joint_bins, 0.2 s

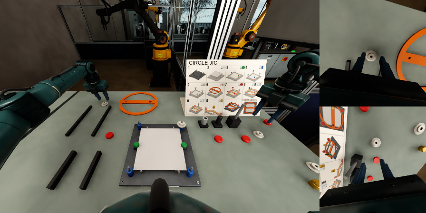R joints 118 73 -109 98 -81 96 -96, 431 -416 969, 0 1 -100, -87 -49 -1, 41. L joints 86 29 -75 36 76 -82 5, 672 353 896, 21 0 -98, -1 -100 0, 41. Torso joints 323. Base. Head 0 38. Camera 116 0 1264, 79 0 -61, 0 -100 0

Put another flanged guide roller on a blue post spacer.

117 139 125 120 118 119 109 95 128 128 128 128 128 128 128 95 128 128 128 128 128 128
